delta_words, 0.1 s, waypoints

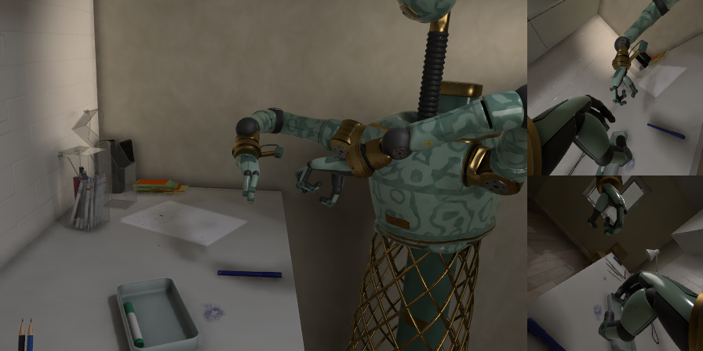R -12 334 966, 1 95 -31, 2 -31 -95, 15, tips 14 20 91, 15 58 92, 5 37 63. L 106 285 876, -31 94 15, 86 34 -39, 16, tips 14 -19 90, 14 -59 91, 5 -37 63. Camera 502, 1 27 96, 100 -5 0

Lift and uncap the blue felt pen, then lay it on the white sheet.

R right 0 tipaway 0 open 1t500500500i500500500m500500500 L right 1 down 30 tipaway 1 ccw 1 open 1t500500500i500500500m500500500
